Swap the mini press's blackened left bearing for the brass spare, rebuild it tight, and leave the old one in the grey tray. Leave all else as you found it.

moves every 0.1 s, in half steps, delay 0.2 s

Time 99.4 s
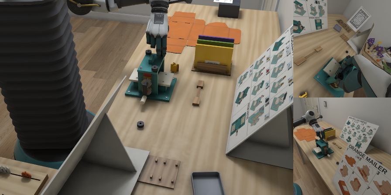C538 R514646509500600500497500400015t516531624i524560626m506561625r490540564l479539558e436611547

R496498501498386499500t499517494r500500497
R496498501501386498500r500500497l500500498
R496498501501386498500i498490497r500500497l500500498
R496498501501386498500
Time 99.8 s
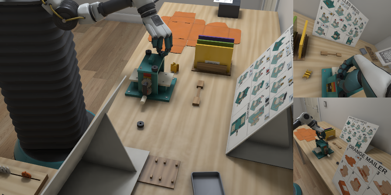C538 R514646510499600500577501437015t516531624i524560625m506561625r490540560l479540555e419625537

R496498501498386499500t499518494i498491497r500501498l500501498
R496498501499386498500
R498498501501388498500
R498498499501390498500t498518495r499501499l500501499
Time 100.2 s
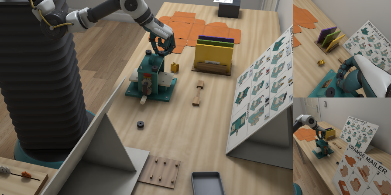C538 R514646510499600500599501515015t516531624i523560625m506561625r491540558l479540552e418622519

R498498499501396498500
R498498499501404498500
R500496500501418498500t499512496i499494498m500494498
R499494502501450498500t500503499i500499499m500498499
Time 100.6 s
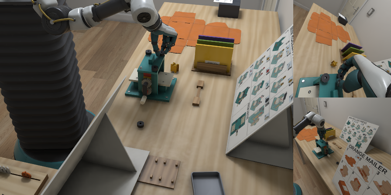C538 R513646510499600500560501580015t515531624i523560625m506561625r490541557l478541551e429609512

R499492502501478498500t500498500i500501500m500501500
Rt500497500i500503500m500504500
Rt499494500i500508500m500507500r500499501l500499501
R498494501498498499500t499494500i500509500m500507500r500500503
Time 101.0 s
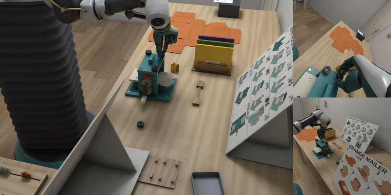C538 R513646510500600501533500595018t516529625i524562625m506562625r490541557l478542551e435603513

Rt499497500i500506500m500504500r500499504l500498505
Ri500502500r500500507l500499504
R497498503500510500500t500501500
R498498501500544500500r500500504l501500502
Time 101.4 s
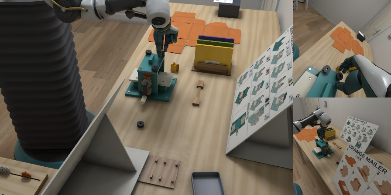C538 R514645509500600500532500595031t515523625i524570625m506569625r490541559l478540553e436603513

R498496501500574500500r500500502
R495496503500590500500l500500502
R497496503501600498500r500500501l500500502
R499498504501606498500
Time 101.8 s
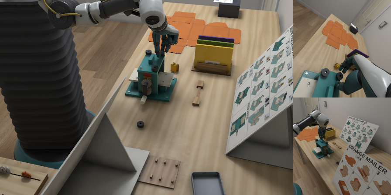C538 R514645509499600500565501576031t515524625i524570625m506569625r490540565l479539557e424614512

R499498504500610500500
R499498504498612501500
R499496504498612501500
R499496504498612499500
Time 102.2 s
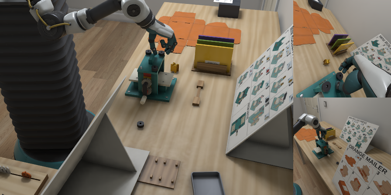C538 R513645509500600501600500507030t515524625i524570625m506569625r490540566l478539559e416624524

R499498504498612501500
R499498502498612501500
R499498502498612501500t500502500i500499500m500499500
R499496504499610502500t500505500i500495500m500496500
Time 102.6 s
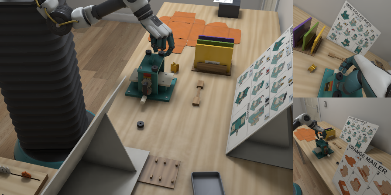C538 R513645509500600501571501430030t515524625i524570625m506569625r490540566l478539559e422623542

R499496504499612502500t500505500
R499496504499604504500t500505500i500495500m500495500
R497494503499588504500t500505500i500495500m500495500
R498494501499576502500t500499500i500495500
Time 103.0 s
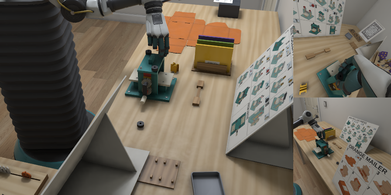C538 R514646509501600501497501400022t515529625i524565625m506566625r490540566l478539559e437609546

R496496501500558500500t500501500i500499500m500499500
R495498503500530500500t501509498i499498499m500497499r500500499
R494500505499492502500t501515496i499495498m499494497r500500497l501500498
R494502505500458500500t502519494i499492497m499491496
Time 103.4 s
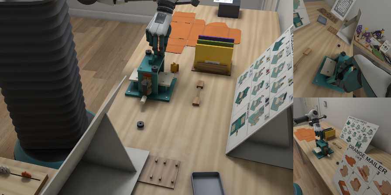C538 R514646509501600500450500413018t515529625i524562626m507563626r490540566l478539559e447595545

R495500503500438500500r500500497l501500497
R495498503500422500500t500518494i499492497m500490496r500500497
R495500503500406500500l500500498
R496500501500396500500t498518494r500500497l500500498
